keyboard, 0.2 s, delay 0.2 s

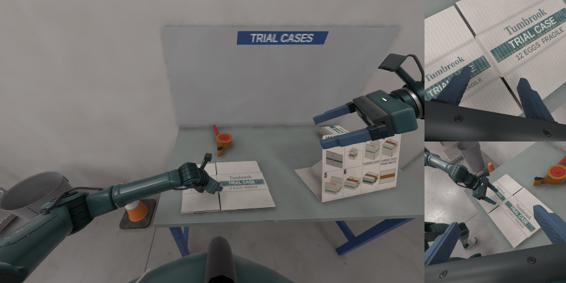R 272 191 291, -71 63 30, 40 2 92, 110. L 5 527 375, 37 83 43, 76 0 -65, 70. Base. Camera 607, 0 62 79, 100 0 0

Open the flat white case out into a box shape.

B -6 22 -0.2
